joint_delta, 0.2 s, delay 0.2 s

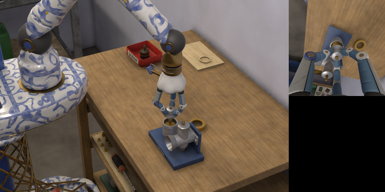R joints 43 31 -4 102 3 47 -39, 387 -338 133, 1 0 -100, 99 -16 1, 21, tips 0 -19 146, 16 9 145, -16 9 145. Torso joints 569. Base. Camera -232 -1397 1094, 36 72 -60, 90 -45 0

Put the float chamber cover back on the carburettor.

R494529497503495474506486t500514494i482490490m517490490 B500500500
